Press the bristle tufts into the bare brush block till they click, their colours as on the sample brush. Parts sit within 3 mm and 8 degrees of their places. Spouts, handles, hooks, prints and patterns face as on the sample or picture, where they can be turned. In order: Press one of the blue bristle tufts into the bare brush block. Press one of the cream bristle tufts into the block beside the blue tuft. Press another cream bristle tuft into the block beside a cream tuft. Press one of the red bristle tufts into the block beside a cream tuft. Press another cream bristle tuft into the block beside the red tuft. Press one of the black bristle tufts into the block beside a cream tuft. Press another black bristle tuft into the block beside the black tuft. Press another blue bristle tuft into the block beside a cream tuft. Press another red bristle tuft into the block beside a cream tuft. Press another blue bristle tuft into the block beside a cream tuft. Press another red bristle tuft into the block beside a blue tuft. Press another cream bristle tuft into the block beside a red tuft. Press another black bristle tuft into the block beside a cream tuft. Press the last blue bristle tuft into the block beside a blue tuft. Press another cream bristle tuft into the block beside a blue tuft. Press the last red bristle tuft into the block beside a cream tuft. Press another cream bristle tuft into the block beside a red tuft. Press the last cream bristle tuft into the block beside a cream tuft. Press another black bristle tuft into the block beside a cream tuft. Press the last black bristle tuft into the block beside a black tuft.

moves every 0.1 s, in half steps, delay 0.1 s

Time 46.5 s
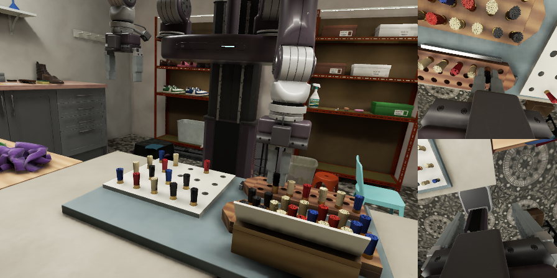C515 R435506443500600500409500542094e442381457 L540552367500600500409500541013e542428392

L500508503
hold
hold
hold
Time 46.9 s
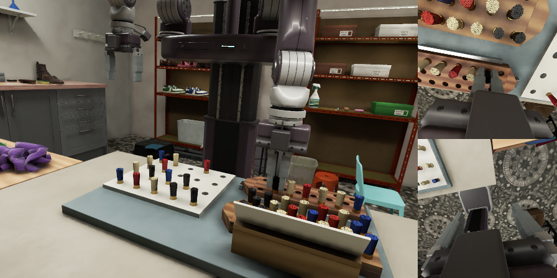C515 R435506443500600500409500542094e442381457 L540553367500600500409500541013e542430392

L501498502
hold
hold
hold
L500498503500500500510
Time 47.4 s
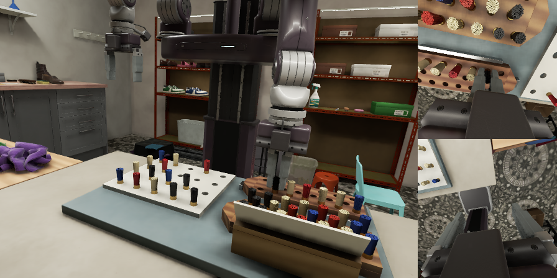C515 R435506443500600500409500542094e442381457 L540553367500600500409500541013e543430392

L500498503500500500506
hold
hold
L500488500
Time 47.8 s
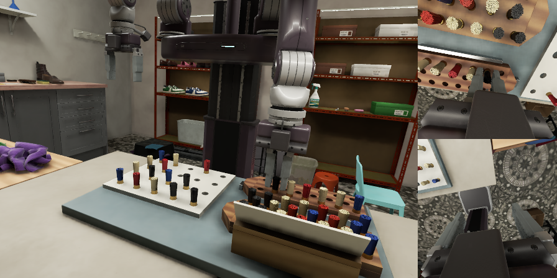C515 R435506443500600500409500542094e442381457 L540553367500600500409500541019e542430392

L501464502
L500450503
L500462503
L500484503500500500481
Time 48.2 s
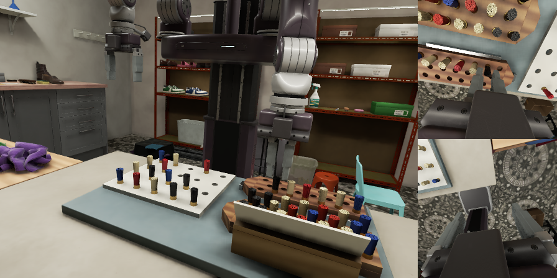C515 R435506443500600500409500542094e442381457 L540546367500600500409500541019e543425393

L500498500
L500504500
L500506503
L500508503
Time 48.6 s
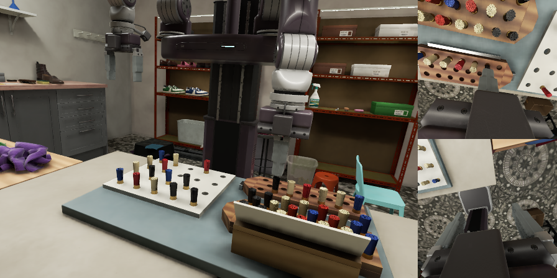C515 R435506443500600500409500542094e442381457 L540546367500600500409500541000e543423393

L500512503
L501516502
L501518502
L501526502
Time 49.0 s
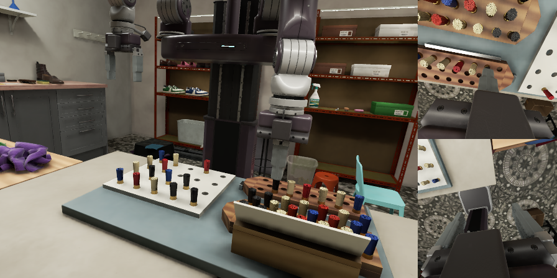C515 R435506444500600500409500542094e442381457 L540548367500600500409500541000e542425393

L501534502
L501536502
L501538502
hold
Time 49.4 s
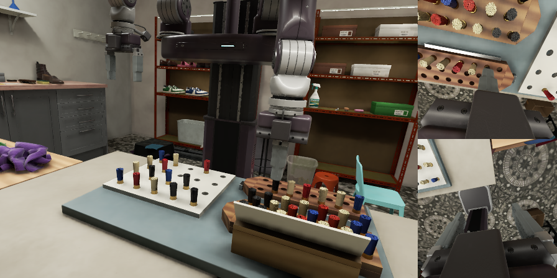C515 R434506445500600499409500542094e442381457 L539548367500600499409500541000e542427393

hold
L502506503
L500478503
L490466500
L478466497
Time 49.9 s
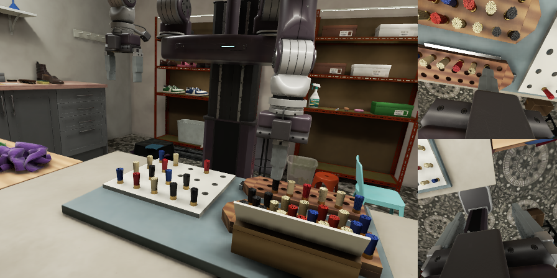C515 R435506443500600500409500542094e442381457 L539547367500600500409500541000e542425393

L451478494
L425484486500500500525
L405492475
L397498471
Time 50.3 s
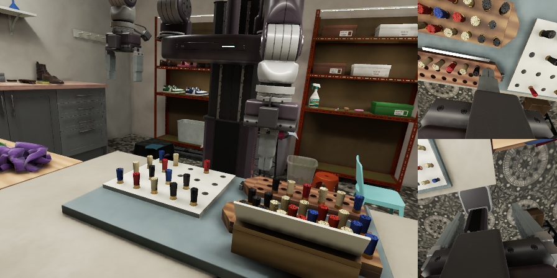C515 R435506444500600499409500542094e442381457 L530542364500600500409500541015e536422394

L393502472
L395506475
L410516479
L431530484
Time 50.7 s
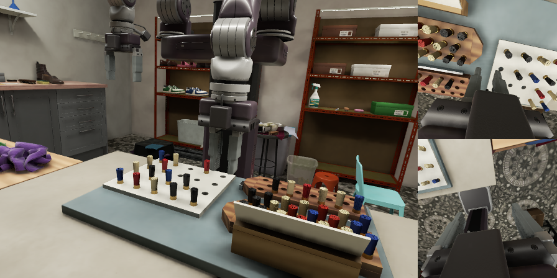C515 R435506443500600500409500542094e442381457 L509543358501600500409501540025e523427395

L457544489
L478552494
L492546496
L499536498
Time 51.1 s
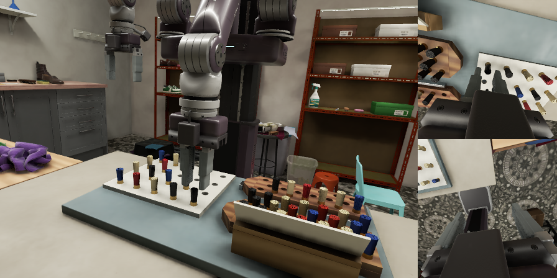C515 R434506443500600500409500542094e442381457 L498552356501600500409500541025e517439395

L501518502
L502506503
hold
hold
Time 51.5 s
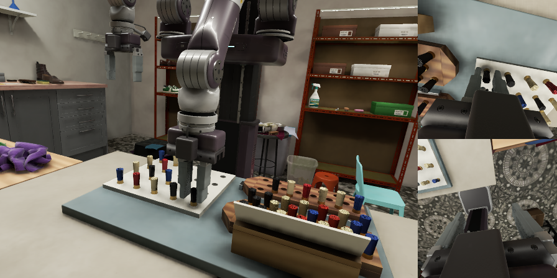C515 R435506443500600500409500542094e442381457 L498556355500600500409500541025e517444395

L501500502500500500475
hold
L501498502
hold
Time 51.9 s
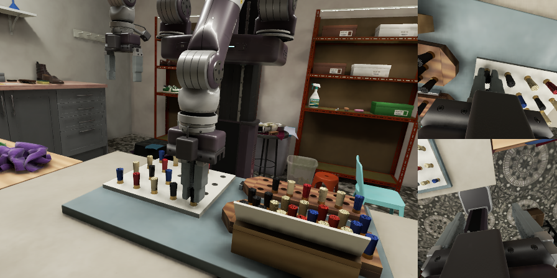C515 R435506443500600500409500542094e442381457 L498557355500600500409500541013e517444395

L501496502
L501480502
L502458503
L509434506
L523424511
